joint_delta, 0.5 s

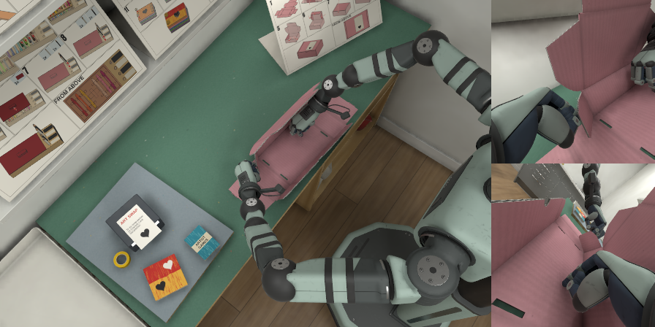R joints 90 24 44 72 -4 -24 -96, 558 -62 812, 6 18 -98, 25 95 19, 0, tips 17 37 67, 16 32 101, 5 36 63, -8 33 56. L joints 83 42 51 81 -18 -2 -55, 596 127 849, 12 -61 -78, -91 24 -32, 0, tips 18 -37 68, 14 -41 105, 5 -36 62, -8 -34 55. Torso joints 750. Base. Camera 238 537 2119, 28 -29 -92, -78 -62 -4

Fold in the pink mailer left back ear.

R491498498491500499498500t500500500i498504502m500500500r500500500 L594454442607587620389500t500500500i500501500m500500500r500500500 B500500500
